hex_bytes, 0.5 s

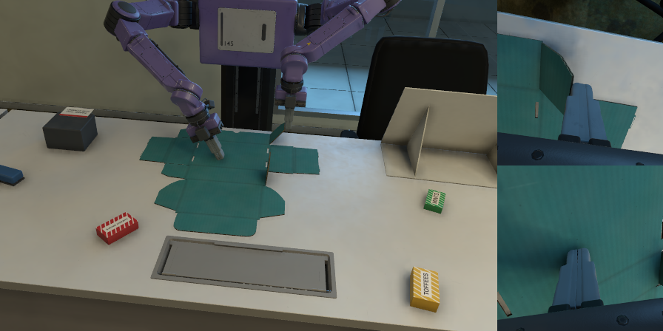R -60 727 1167, 46 89 -8, 88 -46 -8, 0. L 154 677 1286, 1 100 0, 99 -1 -11, 0. Base. Camera 1483, 2 55 84, 100 -4 0

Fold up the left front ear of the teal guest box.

8017F3813800800800F257FE5BA7F78E27DF9F0FFF7FF800803
